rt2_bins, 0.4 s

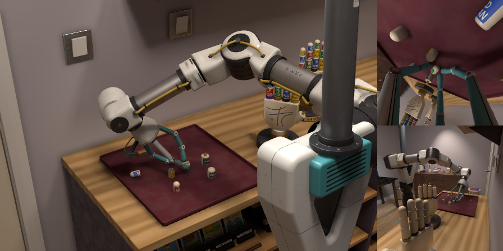R 602 -81 22, -18 -62 -76, 96 -28 0, 24, tips 0 -38 199, 8 4 200, -7 4 200. Base. Camera -454 647 873, 71 -51 -49, -58 -81 -1

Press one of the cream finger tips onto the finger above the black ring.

0 128 128 128 128 128 128 227 128 130 130 126 127 128 130 127 128 128 128 128
